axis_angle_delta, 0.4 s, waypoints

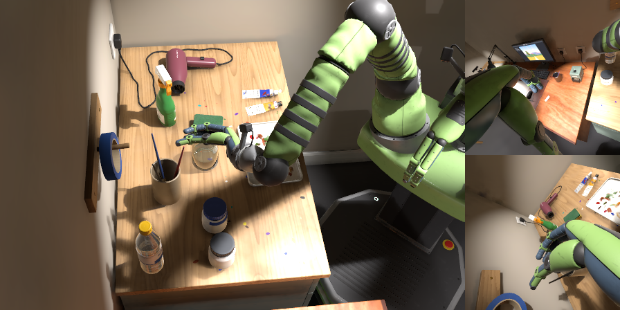R 620 -524 338, 47 -86 -22, -83 -34 -44, 37, tips 15 15 147, 23 66 144, 6 67 144. L 440 -38 512, 0 0 -100, -100 0 0, 118, tips 15 27 141, 23 -110 144, 6 -110 144. Camera 1170 8 1329, -48 -34 -81, -63 78 4

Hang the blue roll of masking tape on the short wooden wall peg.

done
